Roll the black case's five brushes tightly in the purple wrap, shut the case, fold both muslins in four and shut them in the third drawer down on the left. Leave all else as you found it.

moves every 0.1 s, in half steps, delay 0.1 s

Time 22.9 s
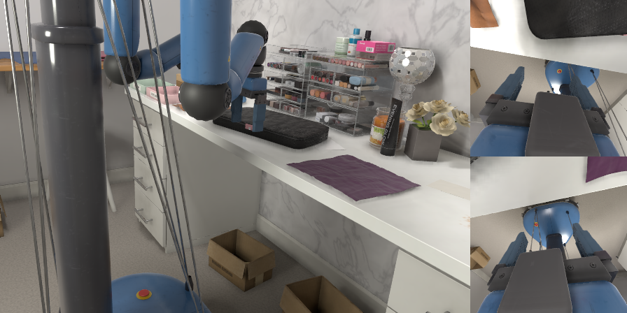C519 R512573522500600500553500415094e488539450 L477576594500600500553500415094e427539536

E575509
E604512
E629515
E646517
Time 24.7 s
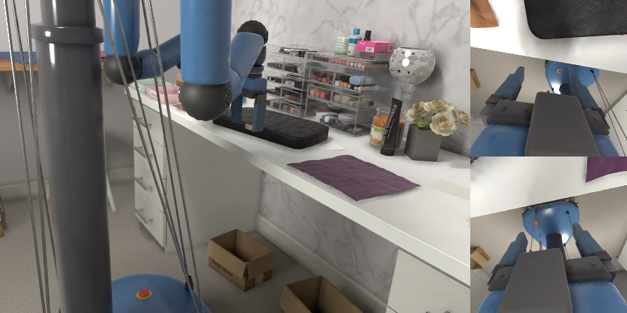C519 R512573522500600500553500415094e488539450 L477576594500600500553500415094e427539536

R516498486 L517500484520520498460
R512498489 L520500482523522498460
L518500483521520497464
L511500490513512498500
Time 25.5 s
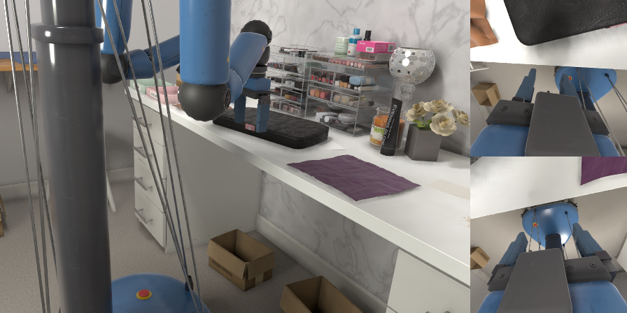C519 R514572520500600500553500415094e488539449 L482577590503598517538515409050e419538531

R525500487505500491500 L517502484518520497500
R529500483505500491500 L520500479524522496500
R531498484505500491500 L520498482524522496500
R530500486505500491500 L520500482523522498500
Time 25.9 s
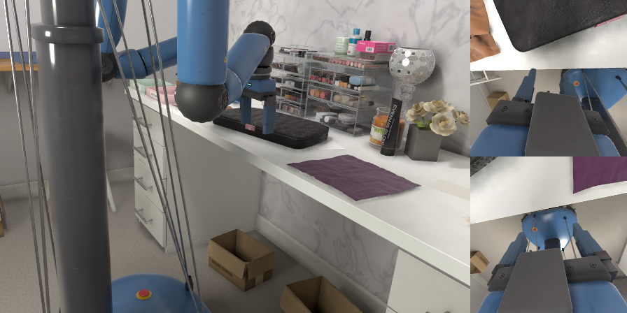C519 R519572517505600504553500415094e487539446 L485577587508595530526527407050e414537530

R530500486505500491500 L520502482523522498500
R530500486505500491500 L520500482521522497500
R530498486505500491500 L520500482521522497500
R530498486505502491500 L522500480523522498500
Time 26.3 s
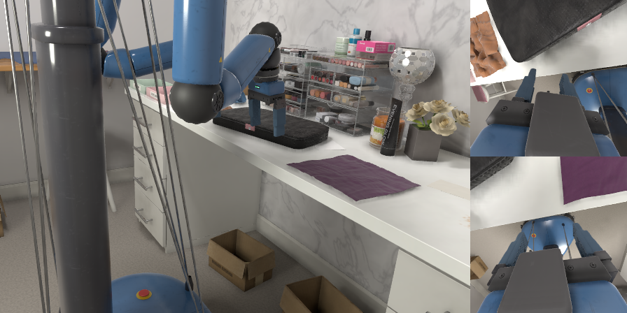C519 R526572514512599508553501415094e484539443 L490577583516588544511542410050e406536531

R529500483504502490500 L522500480523522498500
R529500483504500490500 L522498480521522497500
R530498486505500491500 L522498480521522497500
R530498486505500491500 L522498480523522498500
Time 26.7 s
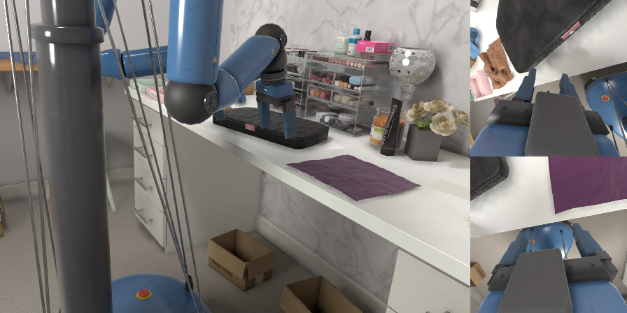C519 R533572511518598511552500415094e482539440 L495577578526579555497557418050e401534536

R528500485504500493500 L523500481521522497500
R526500485503500495500 L526506488521522497500
R522498488503500495500 L528512496523522498500
R520498487503500495500 L530516497523522498500
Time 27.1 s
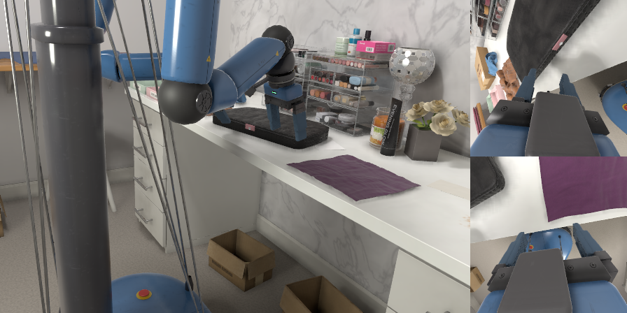C519 R539572507523596515552501415094e480539438 L500577575538569562485571431050e398533541

R518500486500500496500 L532516498521522497500
R520500487500500496500 L532514498521522497500
R520500487503500495500 L532514498520520498500
R520500487503500495500 L530516497520520498500
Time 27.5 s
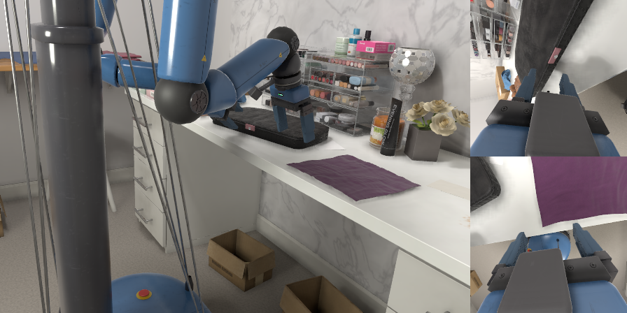C519 R543572504526595516552500415094e478538438 L508581575550557565476581447050e399534543

R520498487 L530514497523522498500
R520498487502500497500 L531514496523522498500
R520498487503500495500 L528514496520520498500
R511500490 L518508497511512497500
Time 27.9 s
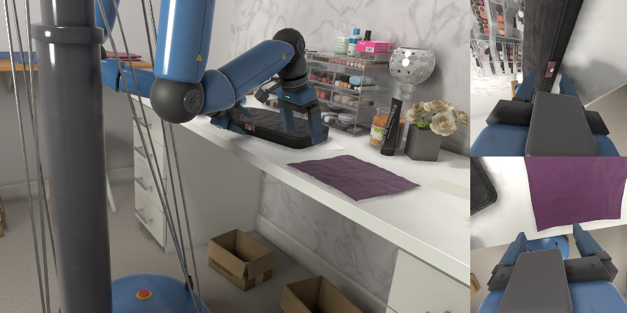C519 R548572501529594518552500415094e476538437 L514584574561545565471589466050e402535543

L506502499
hold
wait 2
L502500504
L507500507
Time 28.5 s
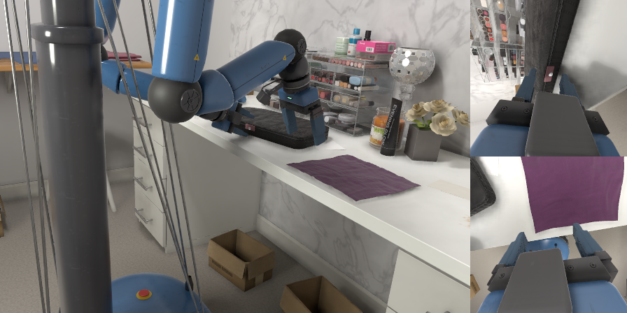C519 R549572501529594518552500415094e475538437 L516585574564543564470590469050e403535543

L509498508
L507498507
L506500509502500501500
L506500509
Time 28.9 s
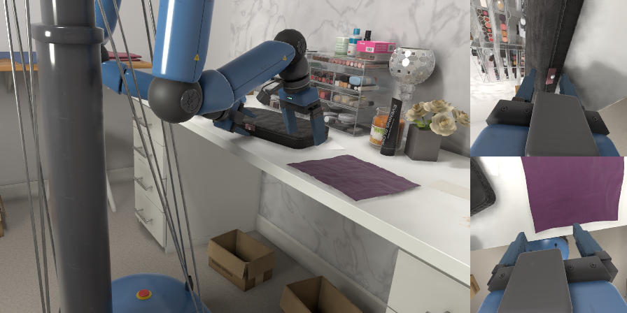C519 R549572501529594518552500415094e475538437 L518585576564543564470590469050e404535542

L509498508
L509498508
L507500507
L507500507
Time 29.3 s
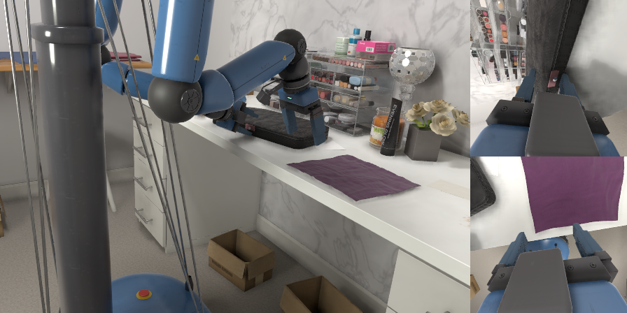C519 R549572501529594518552500415094e475538437 L519585578564542564470591470050e406536541

hold
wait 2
L500500500
L503500502
hold
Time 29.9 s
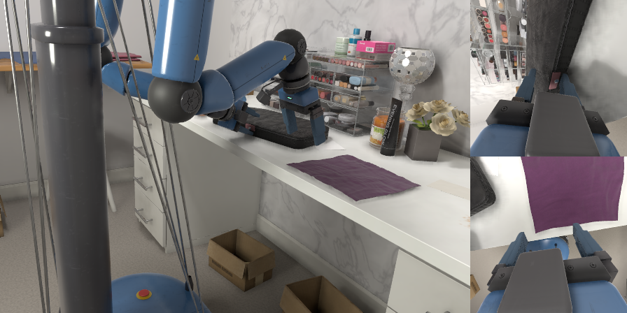C519 R549572501529594518552500415094e475538437 L520585578564542564470591470050e407536540

L502496501
L502492501
L502492501
L500492500
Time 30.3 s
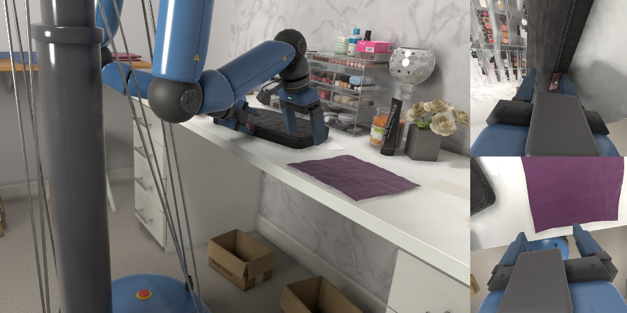C519 R549572501529594518552500415094e475538437 L521584579564543564470590470050e407536540

L500490500501500498500
L500490500
L500490500
L500490500
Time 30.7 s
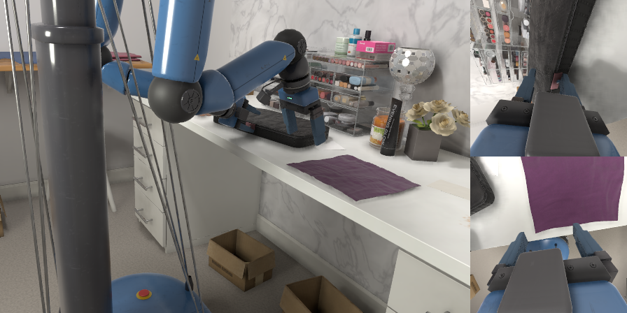C519 R549572501529594518552500415094e475538437 L521583579564542564470591470050e406536540

L500490500
L500490500
L500490500
hold
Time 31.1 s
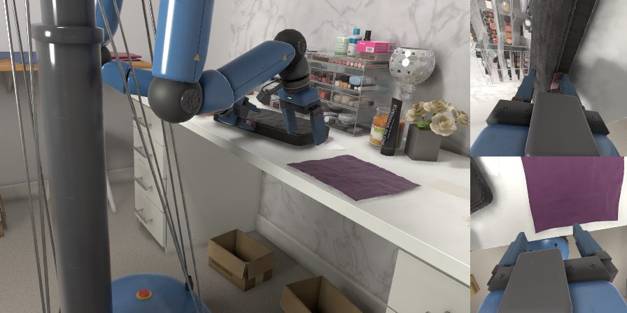C519 R549572501529594518552500415094e475538437 L521581579564542564470591470050e406536540

hold
L498498499
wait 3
L498496499503498495490
L498496499507498493500
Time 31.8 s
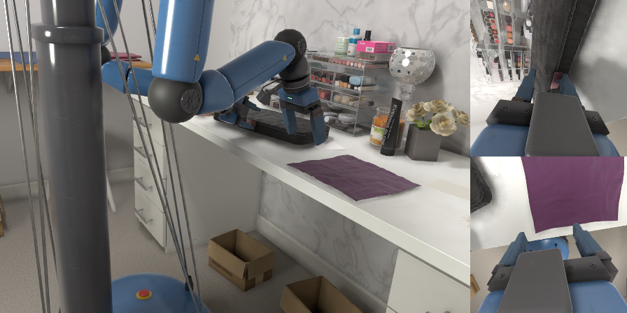C519 R549572501529594518552500415094e475538437 L521580579564542564470591470050e406536540

L498496499510500492500
L499494497511500490500
L497496498509500489500
L498496499509500489491
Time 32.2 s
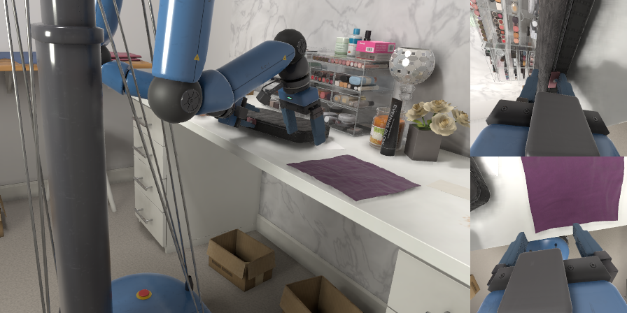C519 R549572501529594518552500415094e475538437 L520580579566534568476594476041e406536541

L499496497510500492500
L499496497510500492500
L498498499508500491500
L498496499508500491500
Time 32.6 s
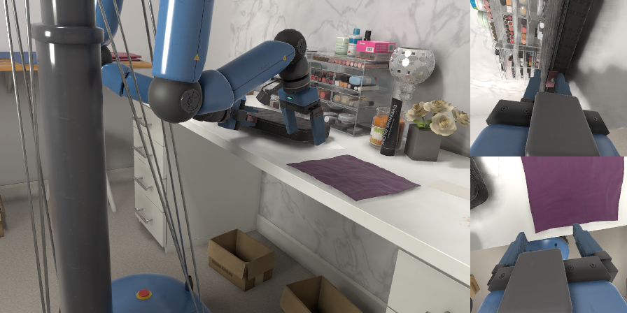C519 R549572501529594518552500415094e475538437 L520579578568524570483597483032e406536542

L498496499508500491500
L498498499508500491500
hold
L498498499503500499500
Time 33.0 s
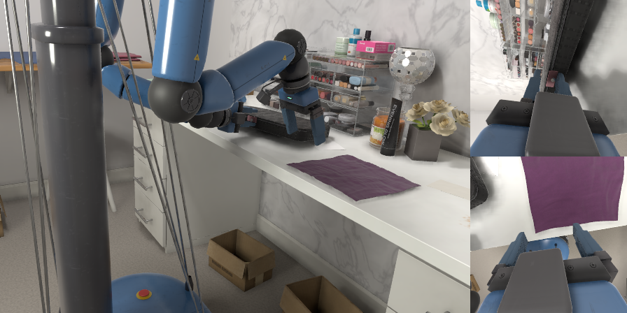C519 R549572501529594518552500415094e475538437 L520579578569515571490599489032e407536542

hold
hold
R489500529506498506492 L500500500500500500492
R480502558513494510500
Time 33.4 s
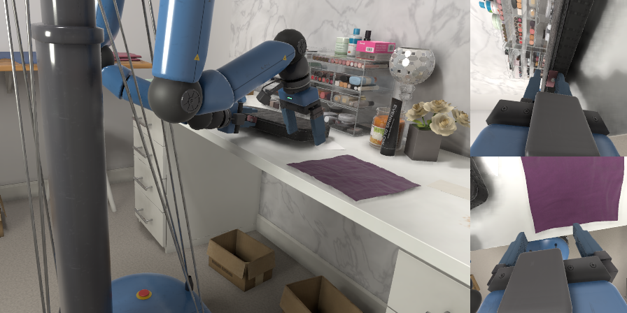C519 R549572501529594518552500415094e475538437 L520579578569514571490599490032e407536542

R477502568514492511500
R477504568514490511500 L500500500
R476502565514490511492 L500500500500500500492
R476502565514492511500 L500500500
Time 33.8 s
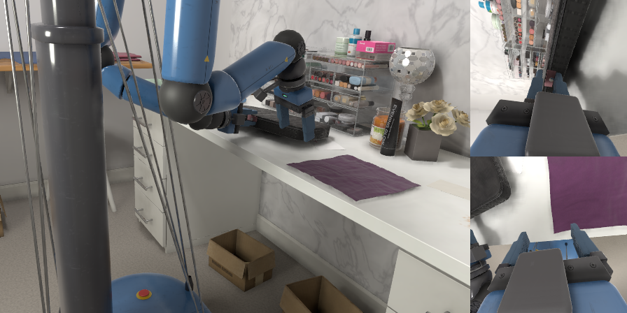C519 R544573514521594529556513418086e480539441 L520579578569514571490599490025e407536542

R476502565514492511492 L500500500501500498493
R476502565516492512500
R476500565516492512492 L500500500500500500493
R475500567514492511500
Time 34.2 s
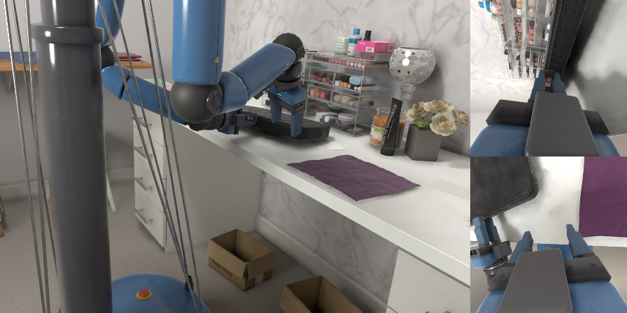C519 R539573529510591540560526424070e485539445 L520580578569514571490599490017e407536542

R476500565514492511492
R475502562514492511500 L500502500
R479508548511494509492
R483514534507496504500
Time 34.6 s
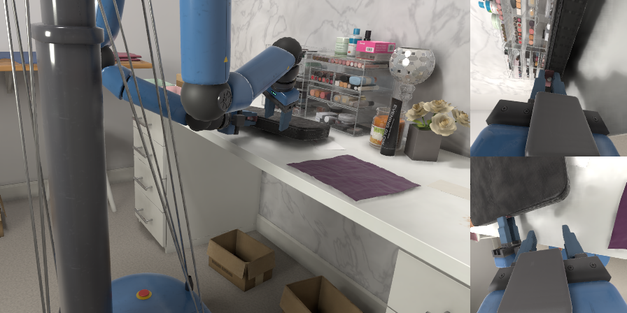C519 R533574544500587549561539431054e489539450 L520580578569514571490599490017e408536542

R485516528505498503492
R485516528505498503500
R485516528505496503492
R485516528505496503500
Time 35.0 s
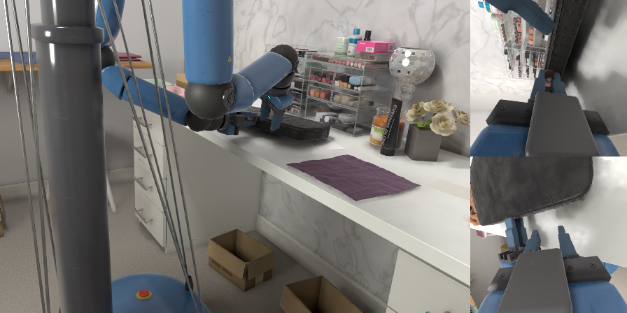C519 R530577551496585553561544434038e490539453 L520580578569514571490599490017e408536542

R485516528505498503492
R483516527504498505500
R485516528504498505492
R486514527503498502500
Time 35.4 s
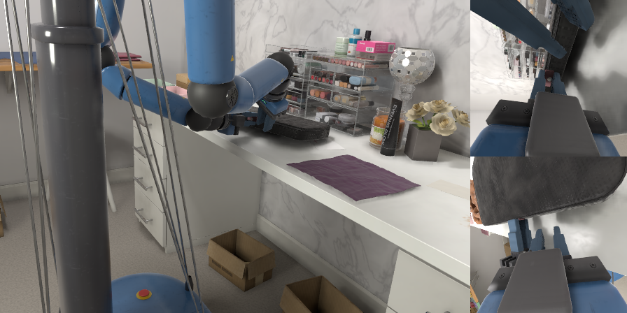C519 R526581557492583556561548437022e491539455 L520580578569514571490599490017e408536542

R491508515502498501494
hold
R500500500500500500497
hold
